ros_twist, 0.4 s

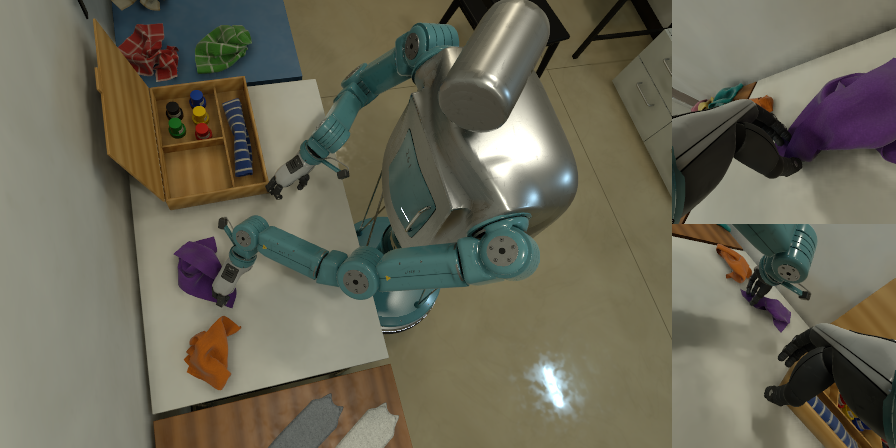R 386 -116 127, 0 1 -100, 98 18 0, 44, tips 15 17 124, 21 76 125, 4 77 125. L 586 82 22, 0 0 -100, -67 -74 0, 32, tips 15 -23 125, 21 -70 126, 4 -71 125. Base. Camera 531 404 1275, -20 -33 -92, -96 23 12

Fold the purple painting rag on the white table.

right_twist: {linear: {x: 0.000, y: 0.000, z: 0.000}, angular: {x: 0.00, y: 0.00, z: 0.00}}
right_gripper: {position: 0.045}
right_thumb: {thumb_x: 0.000, thumb_y: 0.000, thumb_z: 0.000}
right_index: {index_x: 0.000, index_y: 0.000, index_z: 0.000}
right_middle: {middle_x: 0.000, middle_y: 0.000, middle_z: 0.000}
left_twist: {linear: {x: 0.000, y: 0.000, z: 0.000}, angular: {x: 0.00, y: 0.00, z: 0.00}}
left_gripper: {position: 0.013}
left_thumb: {thumb_x: 0.000, thumb_y: -0.011, thumb_z: 0.000}
left_index: {index_x: 0.000, index_y: 0.017, index_z: 0.000}
left_middle: {middle_x: 0.000, middle_y: 0.014, middle_z: 0.000}
cmd_vel: {linear: {x: 0.000, y: 0.000}, angular: {z: 0.000}}
